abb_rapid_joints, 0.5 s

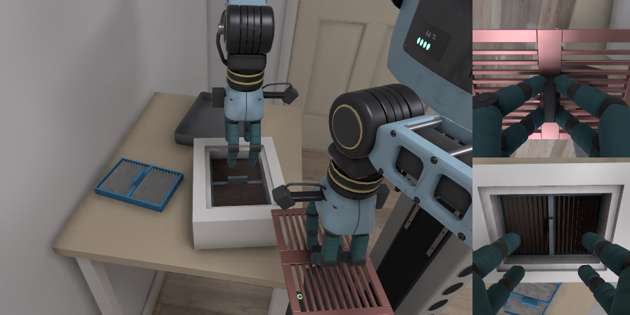R joints 86 44 -97 119 82 -83 -2, 389 -118 152, 0 0 -100, 20 98 0, 56, tips 19 -36 131, 19 36 131, -19 36 131, -19 -36 131. L joints 80 48 -95 131 -103 85 -18, 331 121 141, -1 -1 -100, -21 -98 1, 5, tips 19 9 130, 19 -12 129, -19 -12 129, -19 9 130. Torso joints 745. Base. Camera 551 350 543, -24 -73 -64, -96 28 4
T_ROB_R: MoveAbsJ [85.7,43.5,-96.8,119.5,82.0,-83.1,-1.7], vmax, fine, tool0;
T_ROB_R: g_MoveTo 56.3;
T_ROB_R: Set_thumb [18.6,-36.2,131.0];
T_ROB_R: Set_index [18.6,36.3,131.0];
T_ROB_R: Set_middle [-18.6,35.9,130.9];
T_ROB_R: Set_ring [-18.6,-35.9,130.9];
T_ROB_L: MoveAbsJ [80.1,47.8,-95.4,131.2,-103.2,84.6,-17.7], vmax, fine, tool0;
T_ROB_L: g_MoveTo 4.5;
T_ROB_L: Set_thumb [18.6,8.8,129.7];
T_ROB_L: Set_index [18.6,-11.9,129.5];
T_ROB_L: Set_middle [-18.6,-11.6,129.4];
T_ROB_L: Set_ring [-18.6,9.3,130.3];
Set_torso [745.0];
Set_base [0.0,0.0,0.0];

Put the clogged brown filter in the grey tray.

T_ROB_R: MoveAbsJ [79.6,41.8,-100.7,115.6,74.6,-77.7,-2.1], vmax, fine, tool0;
T_ROB_R: g_MoveTo 37.7;
T_ROB_R: Set_thumb [18.6,-26.2,131.1];
T_ROB_R: Set_index [18.6,26.8,131.0];
T_ROB_R: Set_middle [-18.6,26.4,131.0];
T_ROB_R: Set_ring [-18.6,-26.4,130.9];
T_ROB_L: MoveAbsJ [80.2,47.9,-95.3,131.3,-103.1,84.6,-17.7], vmax, fine, tool0;
T_ROB_L: g_MoveTo 0.0;
T_ROB_L: Set_thumb [18.6,-22.6,107.2];
T_ROB_L: Set_index [18.6,31.1,90.5];
T_ROB_L: Set_middle [-18.6,30.3,92.4];
T_ROB_L: Set_ring [-18.6,-31.8,96.3];
